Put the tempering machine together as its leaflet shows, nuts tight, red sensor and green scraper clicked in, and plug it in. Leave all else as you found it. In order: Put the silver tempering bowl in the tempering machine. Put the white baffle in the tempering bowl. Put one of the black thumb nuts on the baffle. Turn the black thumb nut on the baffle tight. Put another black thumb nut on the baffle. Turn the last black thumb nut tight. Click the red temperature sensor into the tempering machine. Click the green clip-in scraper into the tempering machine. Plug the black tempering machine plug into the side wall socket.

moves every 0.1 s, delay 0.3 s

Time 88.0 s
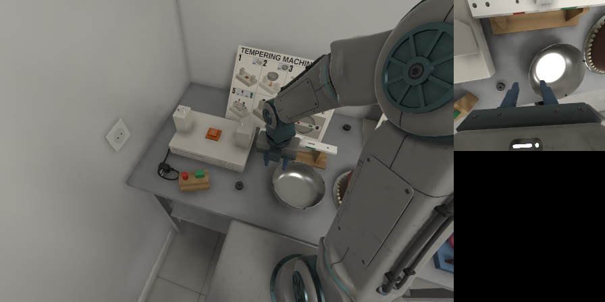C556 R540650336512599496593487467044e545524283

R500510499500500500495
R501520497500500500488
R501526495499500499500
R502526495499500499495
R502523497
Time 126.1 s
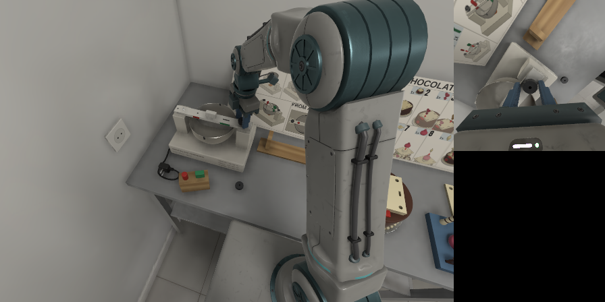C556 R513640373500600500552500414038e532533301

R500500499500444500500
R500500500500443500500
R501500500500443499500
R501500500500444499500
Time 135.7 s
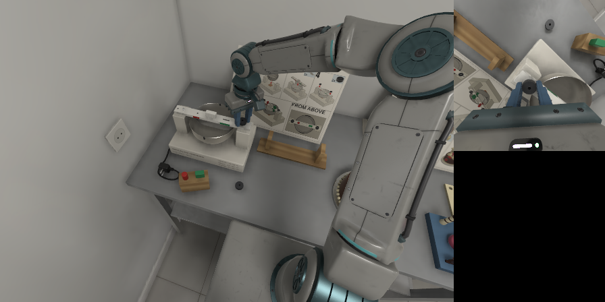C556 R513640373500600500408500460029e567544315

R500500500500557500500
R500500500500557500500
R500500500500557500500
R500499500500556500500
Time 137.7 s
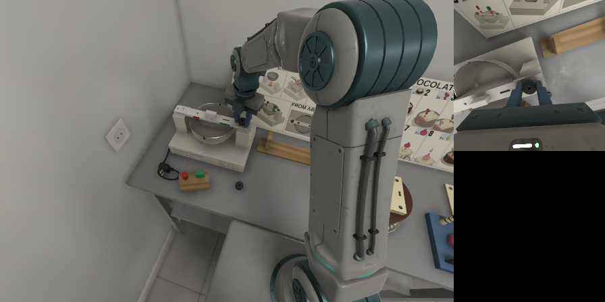C556 R514641373501600499580499440029e535533302

R499499501500556501500
R499499501500556500500
R499499501500557500500
R499499501500557500500
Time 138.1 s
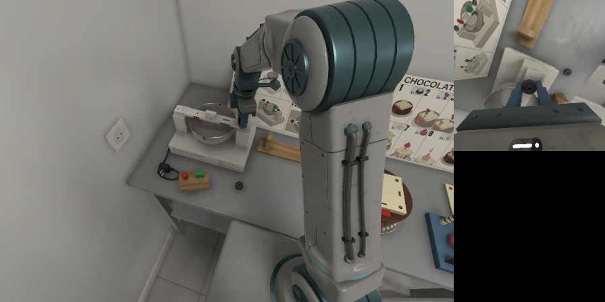C556 R514641373500600499510499400029e529534301

R499499501500556500500
R499499501500556500500
R499499500500553500500
R499499501500533500500e487503497
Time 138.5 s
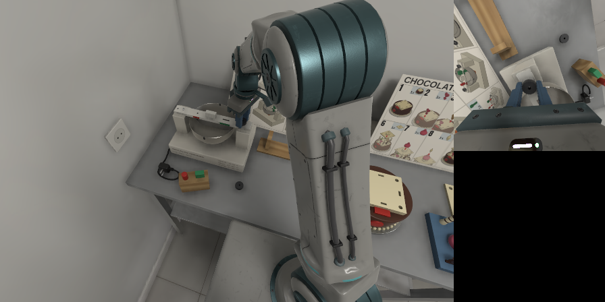C556 R514641373500600500432500426029e524534299

R499499500500512500500
hold
hold
R499499501500499500510
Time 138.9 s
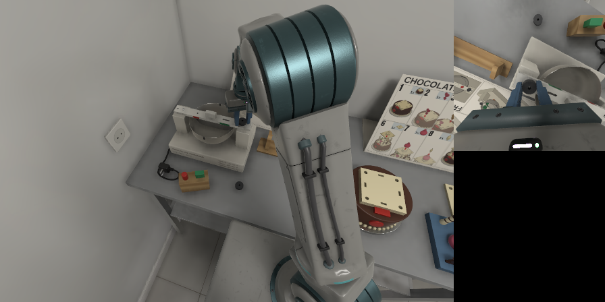C556 R514641373500600500402500478029e518535298

R499499501500499500509
hold
R500500499
R500500499500496500500
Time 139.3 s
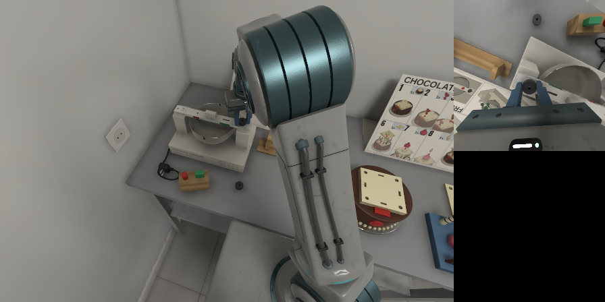C556 R514640373500600500402500479039e517536298

R500500499500478500500
R500500500500457500500
R501500500500447500500
R501500500500445500500
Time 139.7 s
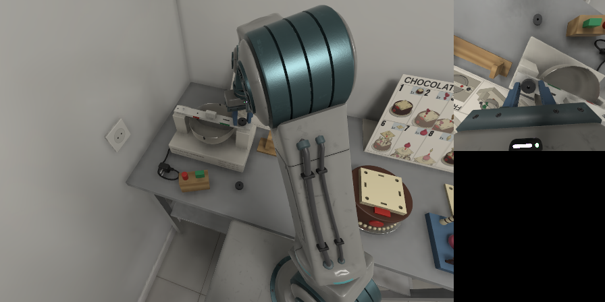C556 R513640373500600500404500473038e517535298

R500500500500445500500
R500500500500445500500
R500500500500445500500
R501500500500445500500
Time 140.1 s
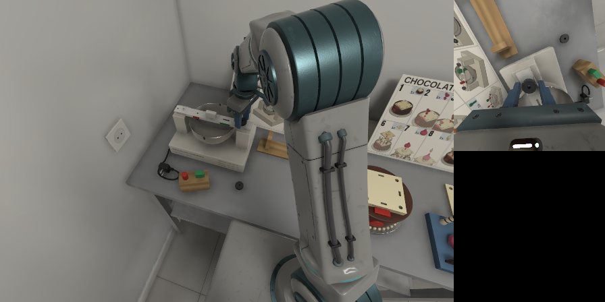C556 R514640373500600500450500413038e523534299

R501499500500445500500
R500499500500445500500
R500500500500445500500
R500500500500445500500
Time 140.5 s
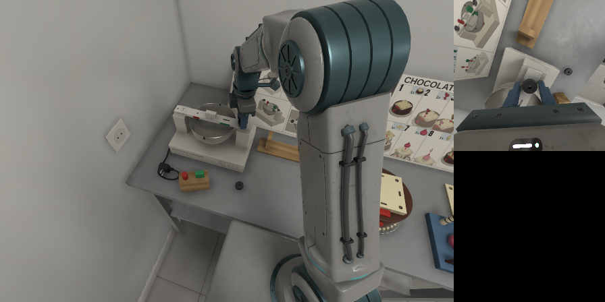C556 R514640373500600500529500404038e528534301

R500500500500445500500
R501500500500445500500
R501500500500445500500
R501500499500445500500
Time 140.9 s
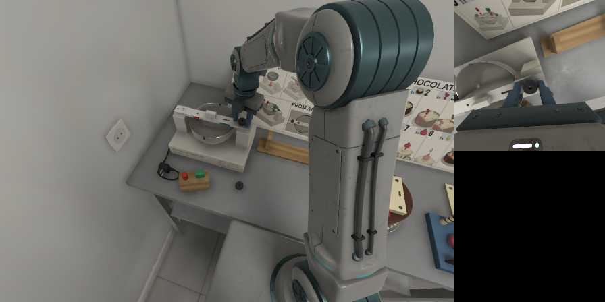C556 R513640373500600500590500455038e534534302

R500500499500445500500
R500500500500445500500
R500500500500445500500
R500500500500445500500
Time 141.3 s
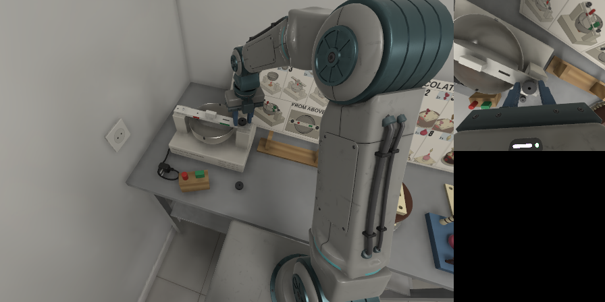C556 R514640373500600500594500535038e539534304

R500500500500445500500
R500500500500445500500
R501500500500445500500
R501500500500445500500
